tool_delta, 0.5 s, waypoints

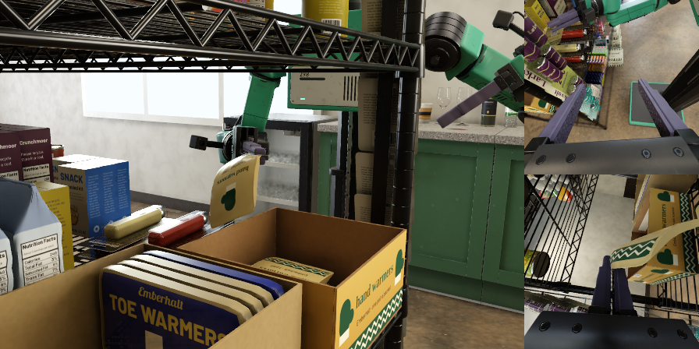R -5 115 740, 22 -6 -97, -4 100 -7, 2. L 305 60 801, -74 62 28, 38 4 92, 80. Camera 291, 0 19 98, 100 -1 0

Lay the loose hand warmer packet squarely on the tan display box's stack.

R494451592504499497501 L500500500500500500500
